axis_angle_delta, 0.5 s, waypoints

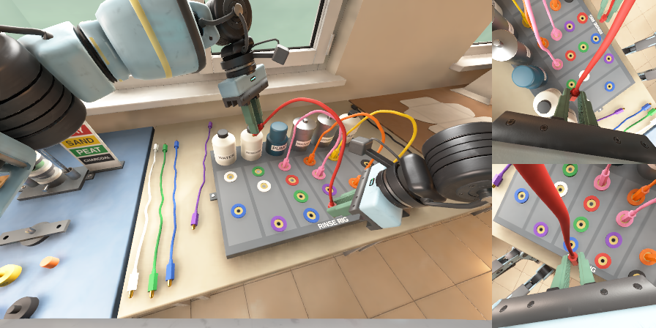R 398 -199 102, 22 29 -93, 80 -60 0, 16. L 568 -26 197, -18 -29 -94, -84 54 0, 16. Base. Head 0 48. Camera 226 0 435, 67 0 -74, 0 -100 0

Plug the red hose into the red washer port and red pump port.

right position: 1.6 -5.1 -0.4; rotation: 0.69 -0.39 0.61 21.0; gripper: 0.0
left position: -3.7 -5.8 -3.4; rotation: -0.72 0.33 0.61 21.3; gripper: 0.0
base: 0.0 0.0 0.0
head: 0.0 -0.1
